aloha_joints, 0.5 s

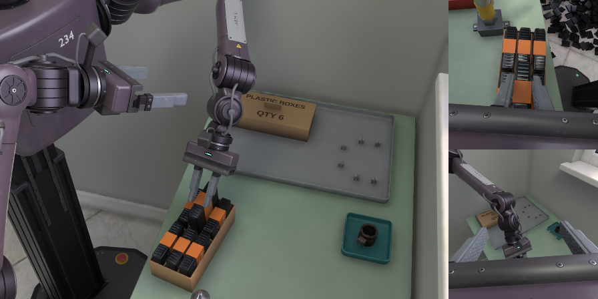R joints 61 26 -26 144 -84 -11 -72, 328 64 478, 29 86 -42, 96 -26 13, 110. L joints 54 74 -82 127 -40 0 -131, 361 118 136, 11 -63 -77, -99 -15 -2, 27. Torso joints 847. Base. Camera 832 -454 1052, -40 57 -72, 82 58 0
[0.935, 1.293, -1.427, 2.209, -0.700, -0.004, -2.282, 0.24, 1.070, 0.454, -0.453, 2.518, -1.467, -0.196, -1.257, 1.00, 0.847, 0.000, 0.000, 0.000]

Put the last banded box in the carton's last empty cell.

[0.843, 1.294, -1.468, 2.095, -0.562, 0.112, -2.406, 0.21, 1.070, 0.454, -0.452, 2.517, -1.466, -0.196, -1.258, 1.00, 0.847, 0.000, 0.000, 0.000]
